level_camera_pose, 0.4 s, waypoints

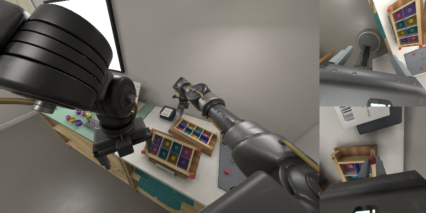R 177 578 662, 0 100 0, 47 0 88, 18. L -90 307 164, 0 100 0, 91 0 40, 110. Base. Camera 1546, 0 60 80, 100 0 0
R544645415500600500547500588018 L477577291500600500591500540110 B500500500

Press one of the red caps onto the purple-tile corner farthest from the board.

R544647416500600500547500588000
